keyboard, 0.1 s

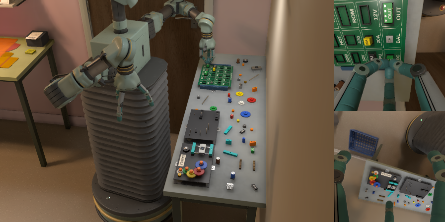R -176 843 1203, 0 100 0, 38 0 93, 142, tips 0 -82 147, 71 41 147, -71 41 147. L 190 1104 1998, 5 100 -1, -96 4 -28, 1, tips 0 8 147, 7 -5 147, -7 -4 147. Base. Camera 1164, -3 59 81, 100 4 0

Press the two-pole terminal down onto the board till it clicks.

L> f2 x1 thumb 0 2 -1 index 1 -2 -1 middle -1 -1 -1
